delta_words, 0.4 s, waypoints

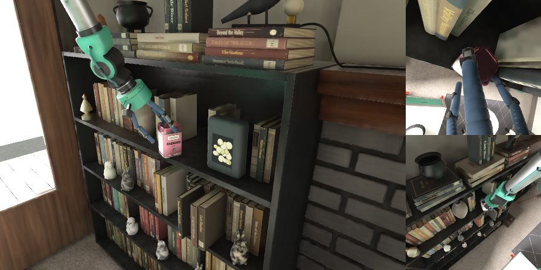R -141 318 876, 50 83 27, 72 -56 40, 95. Camera 715, 0 36 93, 100 -1 0

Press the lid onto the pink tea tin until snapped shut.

R right 1 up 3 away 1 cw 2 close 31
